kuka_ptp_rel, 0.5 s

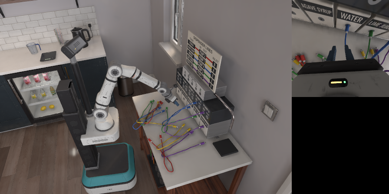R joints 3 19 107 16 23 -43, 662 -11 900, 52 8 -85, 40 -90 16, 28. Torso joints 346. Base. Camera 334 -1244 1997, 6 78 -63, 99 -12 -6

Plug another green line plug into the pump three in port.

PTP_REL {A1 5.66, A2 0.22, A3 -0.91, A4 17.09, A5 19.97, A6 -43.67}
